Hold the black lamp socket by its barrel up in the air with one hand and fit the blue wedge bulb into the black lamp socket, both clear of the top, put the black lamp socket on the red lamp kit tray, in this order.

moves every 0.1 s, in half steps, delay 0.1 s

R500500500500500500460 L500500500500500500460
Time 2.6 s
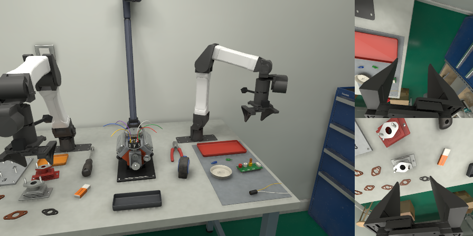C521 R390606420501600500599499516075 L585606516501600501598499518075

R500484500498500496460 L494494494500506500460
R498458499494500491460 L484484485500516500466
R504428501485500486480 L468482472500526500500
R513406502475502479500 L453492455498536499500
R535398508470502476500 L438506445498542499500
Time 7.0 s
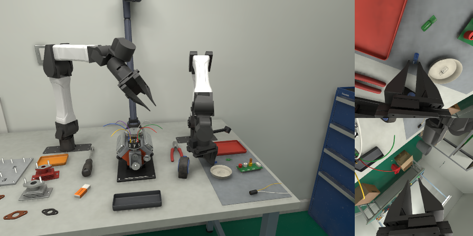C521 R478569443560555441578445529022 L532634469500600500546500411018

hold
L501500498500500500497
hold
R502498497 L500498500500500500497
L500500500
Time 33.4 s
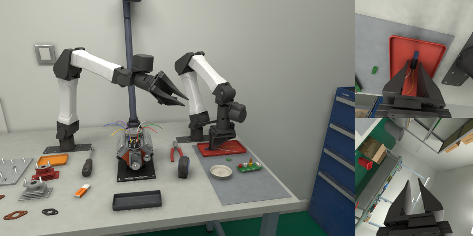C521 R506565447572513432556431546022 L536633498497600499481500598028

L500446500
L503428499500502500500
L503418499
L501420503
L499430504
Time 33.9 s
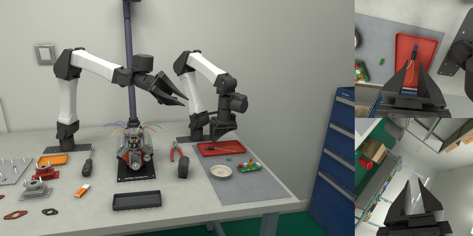C521 R506565447572513432556431546022 L536619498497600499482500598028

L501446506
L502468504
L501486503
hold
hold
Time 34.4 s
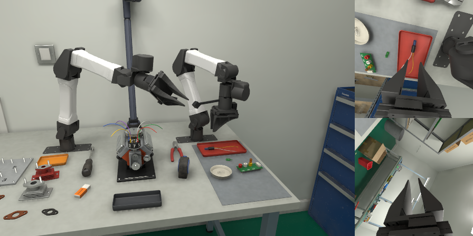C521 R506565447572513432556431546022 L537610498496600499482500598028

hold
hold
hold
hold
hold
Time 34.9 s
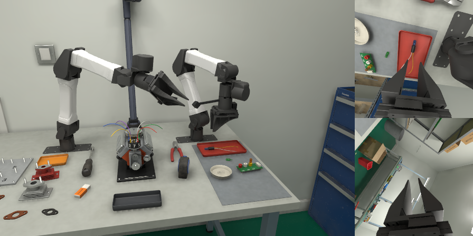C521 R506565447572513432556431546022 L537610498497600499482500598028

hold
hold
hold
hold
hold
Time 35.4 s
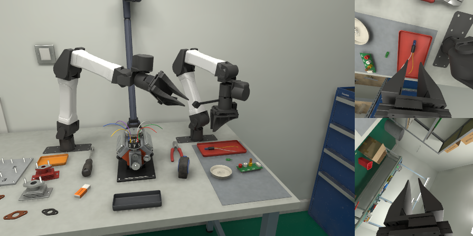C521 R506565447572513432556431546022 L537610498497600499482500598028

done
